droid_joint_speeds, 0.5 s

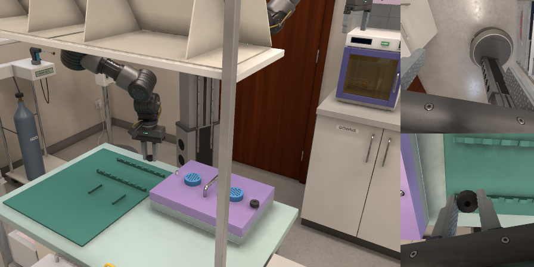R joints 83 85 -116 133 -65 -23 3, 258 -461 111, 1 0 -100, -76 -65 -1, 27. L joints -12 140 27 114 -72 46 139, 399 411 511, 0 0 -100, 0 -100 0, 110. Torso joints 929. Base. Camera 1314 -957 760, -75 50 -43, 55 83 1

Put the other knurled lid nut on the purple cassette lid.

[0.02, -0.16, 0.15, 0.00, -0.14, 0.11, -1.02, 0.84, 0.01, -0.01, 0.00, 0.01, 0.00, 0.00, 0.00, 0.00, 0.000, 0.000, 0.000, 0.000]
